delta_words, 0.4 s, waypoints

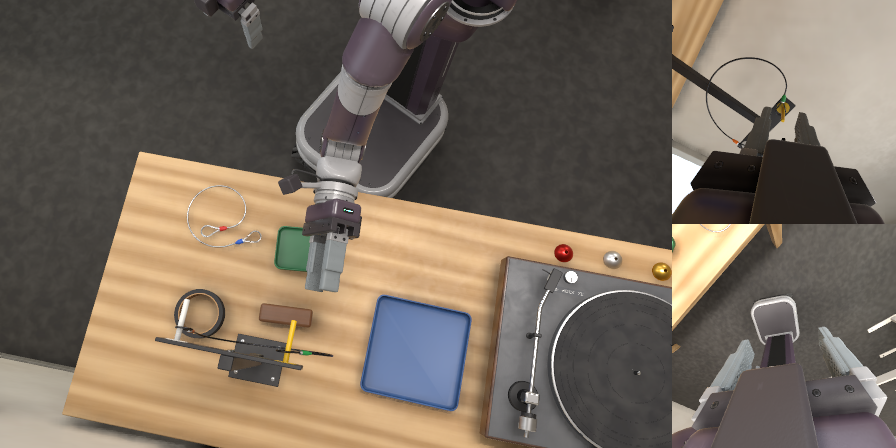R -183 829 558, 0 100 0, -78 0 63, 94. L -22 810 99, -14 3 -99, 50 -86 -10, 36. Base. Camera 1888, 0 97 23, 100 0 0

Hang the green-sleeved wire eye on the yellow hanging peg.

R right 0 tipaway 0 L right 3 away 16 tipaway 0 B500500500
